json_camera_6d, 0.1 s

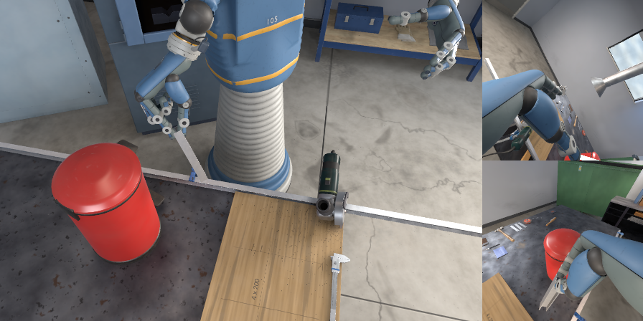R -199 -82 1011, 18 86 49, -98 22 -3, 0, tips 27 46 197, 33 71 196, 11 72 102, -19 64 101. L 513 -354 1060, -88 41 -23, -47 -82 33, 154, tips 26 17 196, 37 -167 199, 7 -168 200, -22 -169 194. Camera 2071, 0 -62 -78
{"right": {"position": [-0.199, -0.082, 1.011], "rotation": [0.136, 0.469, -0.873, -0.975, 0.219, -0.034], "gripper": 0.000, "thumb": [0.027, 0.046, 0.197], "index": [0.033, 0.071, 0.196], "middle": [0.011, 0.072, 0.102], "ring": [-0.019, 0.064, 0.101]}, "left": {"position": [0.513, -0.354, 1.060], "rotation": [0.054, -0.401, -0.914, -0.467, -0.820, 0.332], "gripper": 0.154, "thumb": [0.026, 0.017, 0.196], "index": [0.037, -0.167, 0.199], "middle": [0.007, -0.168, 0.200], "ring": [-0.022, -0.169, 0.194]}}

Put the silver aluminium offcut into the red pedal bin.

{"right": {"position": [-0.190, -0.060, 1.058], "rotation": [0.076, 0.332, -0.940, -0.937, 0.347, 0.047], "gripper": 0.000, "thumb": [0.028, 0.052, 0.196], "index": [0.033, 0.068, 0.195], "middle": [0.011, 0.072, 0.102], "ring": [-0.019, 0.064, 0.100]}, "left": {"position": [0.513, -0.353, 1.060], "rotation": [0.054, -0.401, -0.914, -0.468, -0.819, 0.332], "gripper": 0.154, "thumb": [0.026, 0.017, 0.196], "index": [0.037, -0.167, 0.199], "middle": [0.007, -0.168, 0.200], "ring": [-0.022, -0.169, 0.194]}}
